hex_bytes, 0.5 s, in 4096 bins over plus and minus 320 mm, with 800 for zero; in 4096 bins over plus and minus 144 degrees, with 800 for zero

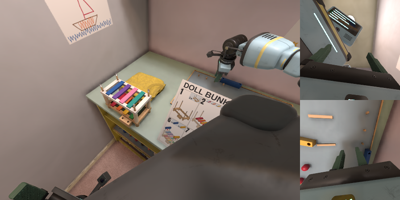R 396 457 561, 8 99 12, 33 -14 93, 33. L -145 245 -10, 17 -98 10, -93 -13 35, 110. Base. Head -30 50. Camera 551, 0 76 64, 100 0 0

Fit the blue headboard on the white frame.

5EE95E8B07EC7FF8BAB2F800800800800800800000800800800800800
